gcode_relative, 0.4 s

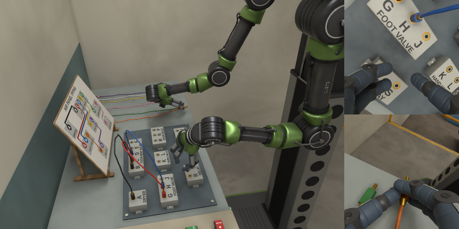R 387 -411 44, -82 -13 -56, -38 86 35, 0, tips 0 -9 144, 12 -1 143, -12 14 147. L 469 137 120, 20 -14 -97, 69 -68 24, 23, tips 0 20 146, 12 -20 147, -12 -20 146. Base. Camera 559 875 822, -7 -84 -54, -99 12 -6

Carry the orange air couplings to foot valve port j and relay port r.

T1 G91 G1 X-23.4 Y18.7 Z-3.4 A-1.0 B-1.4 C7.8 S0.0
T1 M100 (middle) 0.0 0.6 1.0
T2 G91 G1 X44.8 Y-29.9 Z-12.3 A13.2 B-4.5 C-6.2 S23.1
